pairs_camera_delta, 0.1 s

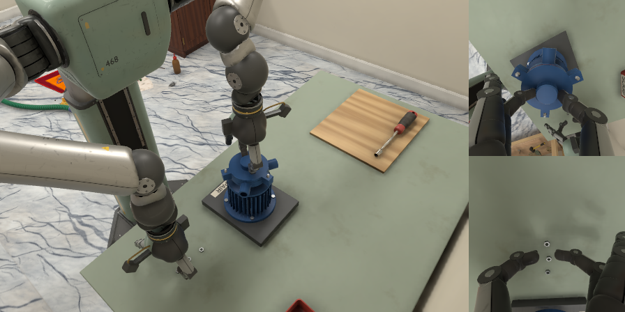R -132 246 779, 5 69 72, -75 -45 49, 22, tips 0 -21 129, 23 103 129, 0 19 131, -23 103 129. L 32 9 789, 4 68 73, 31 68 -66, 31, tips 0 25 145, 23 -84 143, 0 -24 146, -23 -77 145. Base. Camera 761, -5 -68 -73

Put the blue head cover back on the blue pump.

R: position x=+0 y=+0 z=+0 grip=+1 thumb thumb_x=+0 thumb_y=+0 thumb_z=+0 index index_x=+0 index_y=+0 index_z=-1 middle middle_x=+0 middle_y=+1 middle_z=+0 ring ring_x=+0 ring_y=+0 ring_z=-1 | L: position x=-1 y=+3 z=+3 rotation rx=+0.0 ry=+0.1 rz=+0.1 grip=-15 thumb thumb_x=+0 thumb_y=-19 thumb_z=-7 index index_x=+0 index_y=-5 index_z=-4 middle middle_x=+0 middle_y=+31 middle_z=-14 ring ring_x=+0 ring_y=+0 ring_z=+0 | base forward=+0 left=+0 turn_left=+0.0
